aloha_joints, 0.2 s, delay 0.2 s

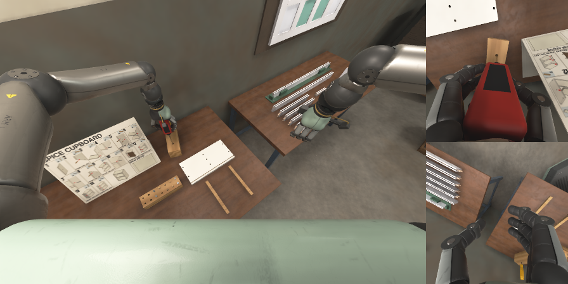R joints 122 61 -129 121 -70 -7 -8, 502 -350 363, 24 -8 -97, -87 43 -26, 39, tips 0 -29 145, 23 28 147, 0 28 147, -23 28 147. L joints 87 30 -109 70 -69 3 61, 621 243 220, 2 1 -100, -33 95 1, 35, tips 0 24 144, 23 -28 147, 0 -29 146, -23 12 137. Torso joints 922. Base. Head 0 57. Camera 126 -1 854, 54 0 -84, 0 -100 0
[1.516, 0.519, -1.908, 1.224, -1.203, 0.053, 1.059, 0.28, 0.000, 0.024, 0.144, 0.023, -0.028, 0.147, 0.000, -0.029, 0.146, -0.023, 0.012, 0.137, 2.129, 1.069, -2.245, 2.107, -1.216, -0.120, -0.144, 0.31, 0.000, -0.029, 0.145, 0.023, 0.028, 0.147, 0.000, 0.028, 0.147, -0.023, 0.028, 0.147, 0.922, 0.000, 0.000, 0.000, 0.001, 1.000]

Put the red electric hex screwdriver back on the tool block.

[1.493, 0.507, -1.917, 1.201, -1.179, 0.049, 1.052, 0.16, 0.000, -0.013, 0.124, 0.023, -0.001, 0.138, 0.000, -0.001, 0.137, -0.023, 0.012, 0.137, 2.129, 1.070, -2.246, 2.107, -1.216, -0.120, -0.144, 0.31, 0.000, -0.030, 0.145, 0.023, 0.028, 0.147, 0.000, 0.028, 0.147, -0.023, 0.028, 0.147, 0.922, 0.000, 0.000, 0.000, 0.001, 1.001]
